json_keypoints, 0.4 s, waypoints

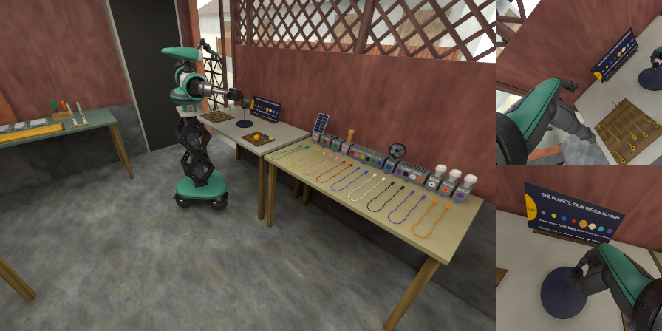R 527 57 987, -1 34 -94, 100 2 0, 11, tips 15 29 124, 16 66 125, 6 45 63, -10 42 56, -22 42 51. L 363 406 1361, 0 0 -100, -100 0 0, 96, tips 15 12 123, 24 -105 124, 6 -106 125, -10 -40 66, -22 -39 60. Base. Camera -320 -1976 1659, 34 78 -53, 92 -40 -1
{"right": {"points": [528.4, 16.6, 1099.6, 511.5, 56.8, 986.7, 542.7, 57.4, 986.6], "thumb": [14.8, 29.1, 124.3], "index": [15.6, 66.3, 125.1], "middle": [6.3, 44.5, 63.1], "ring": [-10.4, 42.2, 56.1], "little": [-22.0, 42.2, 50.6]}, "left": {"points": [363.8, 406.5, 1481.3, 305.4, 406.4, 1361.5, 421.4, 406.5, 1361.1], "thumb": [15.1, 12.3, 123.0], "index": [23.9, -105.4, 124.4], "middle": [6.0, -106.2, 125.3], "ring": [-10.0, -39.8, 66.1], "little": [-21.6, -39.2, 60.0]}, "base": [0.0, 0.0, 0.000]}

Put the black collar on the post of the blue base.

{"right": {"points": [527.3, 17.2, 1088.8, 515.8, 57.5, 976.0, 535.7, 58.1, 975.9], "thumb": [15.9, 39.5, 121.9], "index": [16.3, 56.2, 122.8], "middle": [6.3, 44.6, 63.1], "ring": [-10.6, 42.4, 56.0], "little": [-21.5, 41.7, 50.9]}, "left": {"points": [363.7, 406.4, 1481.3, 305.3, 406.3, 1361.5, 421.3, 406.4, 1361.1], "thumb": [15.0, 12.0, 123.1], "index": [23.1, -105.7, 124.2], "ring": [-10.0, -39.9, 66.0], "little": [-21.0, -39.2, 60.8]}, "base": [0.1, 0.1, 0.000]}
